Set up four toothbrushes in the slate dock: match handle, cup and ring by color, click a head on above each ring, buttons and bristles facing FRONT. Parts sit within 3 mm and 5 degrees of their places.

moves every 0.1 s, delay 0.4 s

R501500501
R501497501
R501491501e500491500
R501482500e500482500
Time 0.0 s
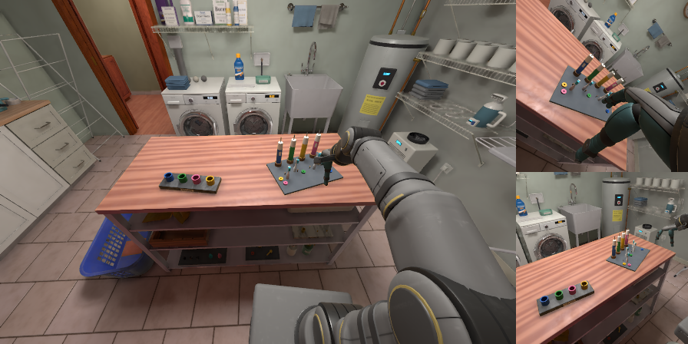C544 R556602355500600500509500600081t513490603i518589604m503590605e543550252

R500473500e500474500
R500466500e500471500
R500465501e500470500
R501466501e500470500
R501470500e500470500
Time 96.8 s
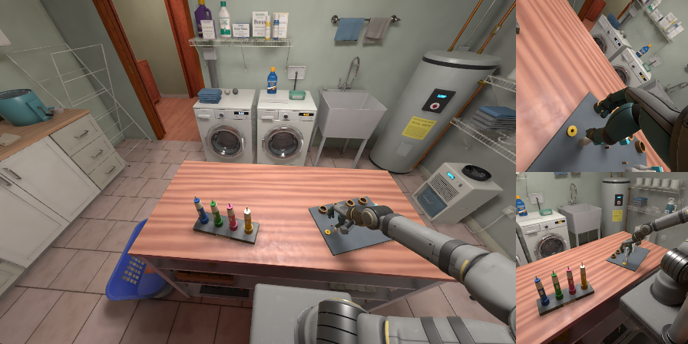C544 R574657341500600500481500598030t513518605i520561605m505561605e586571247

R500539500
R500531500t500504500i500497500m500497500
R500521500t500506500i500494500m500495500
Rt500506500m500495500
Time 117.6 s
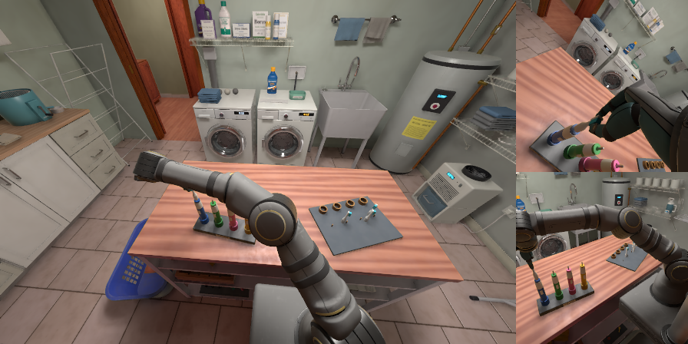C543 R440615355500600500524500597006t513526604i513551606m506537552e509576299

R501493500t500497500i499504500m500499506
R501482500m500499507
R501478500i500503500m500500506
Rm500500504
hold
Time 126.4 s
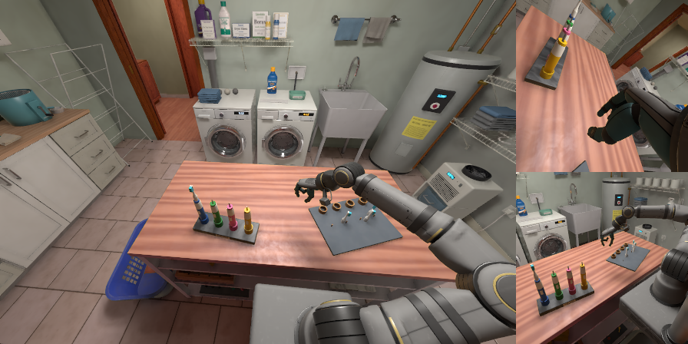C544 R543634352499600500429499571013t512521604i513557605m506536562e598588265

R577528502500485500500
R572528502500486499500
R559527502500488499500
R545524501500492499500
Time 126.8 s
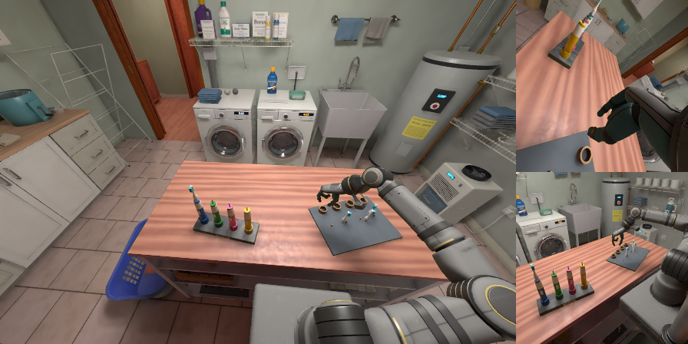C544 R567643353500600500417500556013t512521604i513557605m506536562e603601264

R527517501500495499500
hold
hold
hold
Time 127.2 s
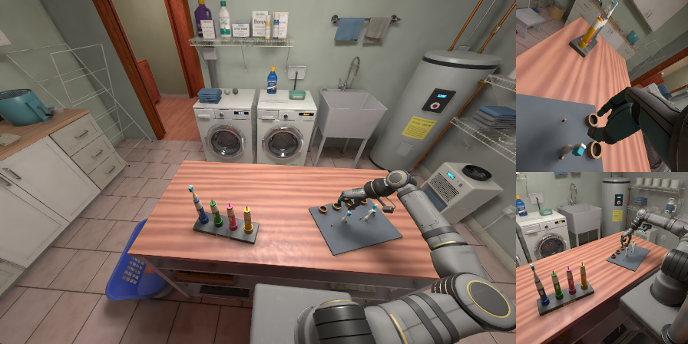C544 R590651353499600500410499543013t512521604i513557605m506536562e603610267

hold
hold
hold
hold
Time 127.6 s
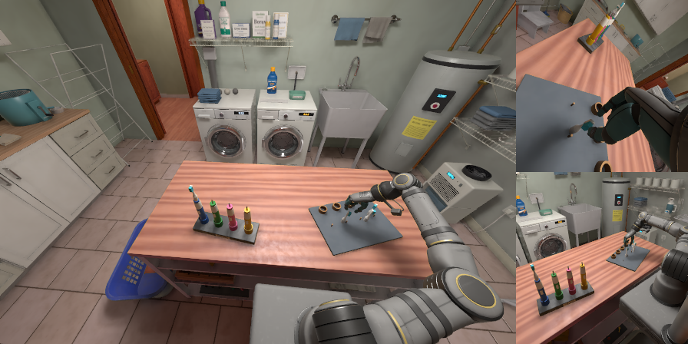C544 R596656353500600500408500539013t512521604i513557605m506536562e603612270

R499500501
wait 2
R499505501
R499511501
R499516500
R499517500t500502500i499498500
R500513500t500504500i500495500
R500508500
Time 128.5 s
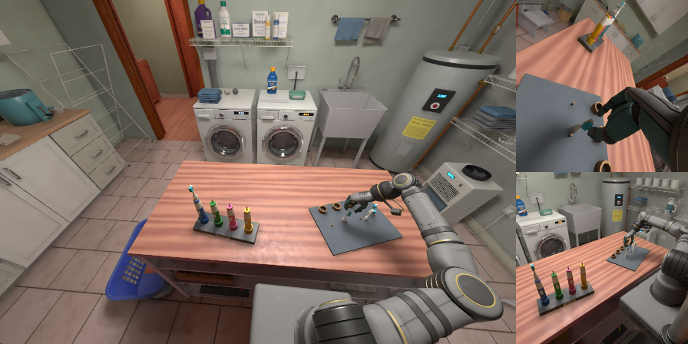C544 R596656353500600500408500539013t512521604i513557605m506536562e603612270

R500504500t500504500i500495500
Rt500503500i500495500
Rt500503500i500495500
Rt500501500i500498499
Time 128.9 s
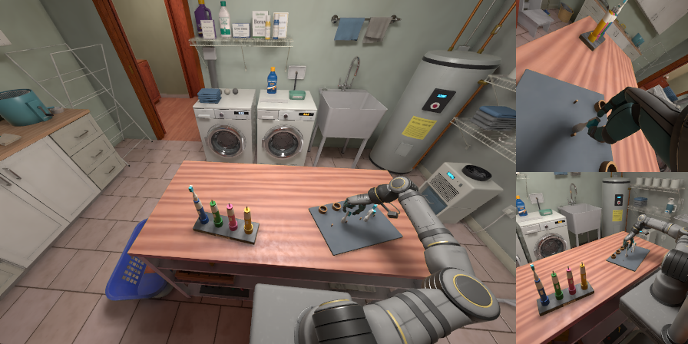C544 R596661353500600500408500539011t513523604i513556605m506536562e603614270

Rt501505499i501495498m500500499
Rt501508497i501493497m500500497
R500500501
Ri501492498m500500497
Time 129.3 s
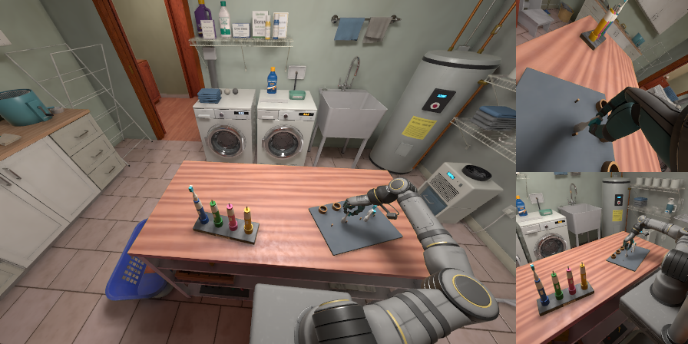C544 R596662353500600500408500539005t513526604i513551606m506536562e603614270

Rm500500497
hold
R499498500m500500497
R499487500e500499499
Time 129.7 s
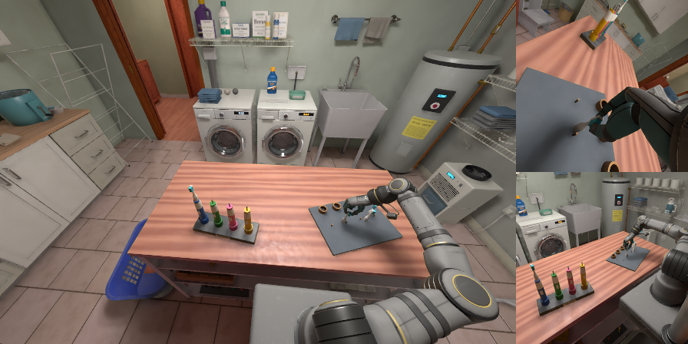C544 R596662353500600500408500539004t513527604i513550605m506537560e603614270

R497474501
R487461501500501500500m500500498
R473455502500502500500
R455455502500505500500
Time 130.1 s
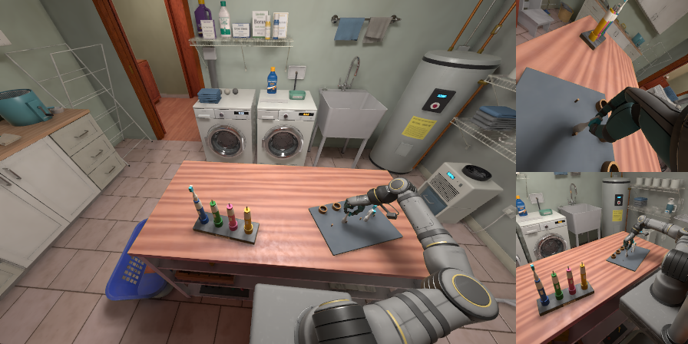C544 R596662353500600500408500539004t513527604i513549605m506537556e603614270

R440459503500507500500m500501498
R429464503500509501500e497476494
R422469503500511501500e496477496
R420472502500513501500
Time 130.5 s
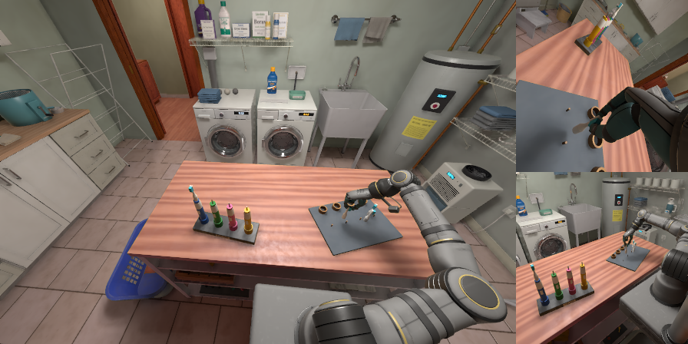C544 R592651354500600500408500540004t513527604i513549605m506537554e603610270

R419474501500515501500
R419475501500517501500
R419475501500519501500e481458507
R420474500500521501500
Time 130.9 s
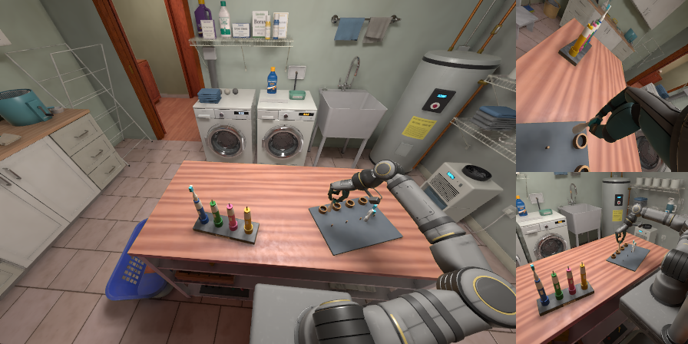C544 R571639355501600500413501549005t513527604i513549605m506538553e602602268

R420474499500523501500
R421474498500524501500
R421475497501525501500
R421476497501526501500
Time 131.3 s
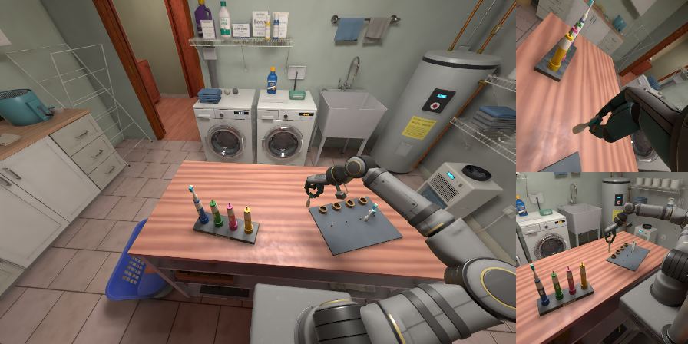C544 R546631355501600500423501564005t513527604i513549605m506538553e598591269

R421477496501527501500e428446502
R421478495500528501500
R422480494500528501500
R427482494500527501500
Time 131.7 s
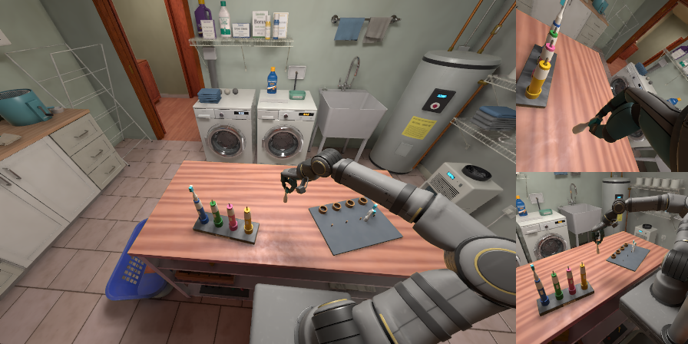C544 R522623355501600500442501581005t513527604i513549605m506538553e586574271

R433484494501524501500e426481496
R439484494502522501500e444493507
R440485493502522501500e460503522
R440486493501522501500e467511536
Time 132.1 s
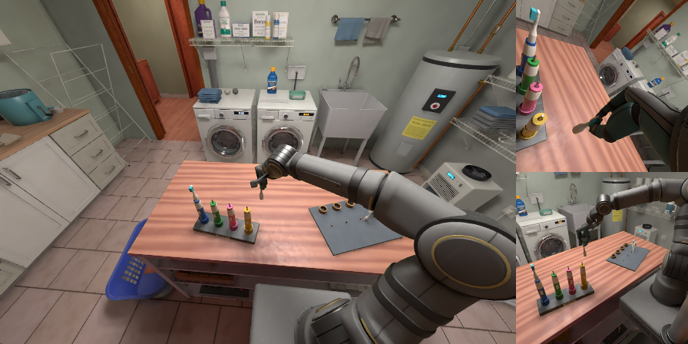C544 R498617354500600499467501595005t513527604i513549605m506538553e563558272

R436490492501523500500e462519545
R433494491501523500500e452526547
R438500490501521500500
R449505491501517500500
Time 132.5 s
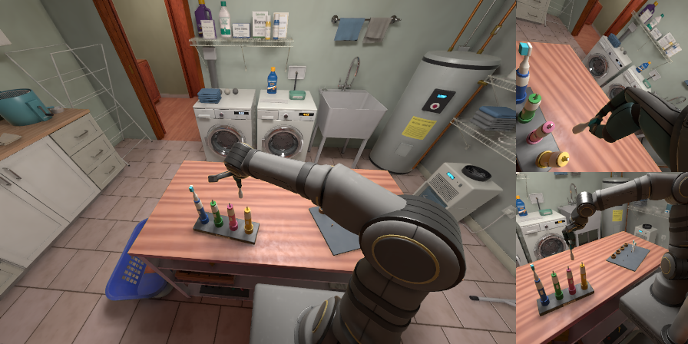C543 R483609354500600499492501600005t513527604i513549605m506538553e547551276

R465507492501512499500
hold
hold
hold
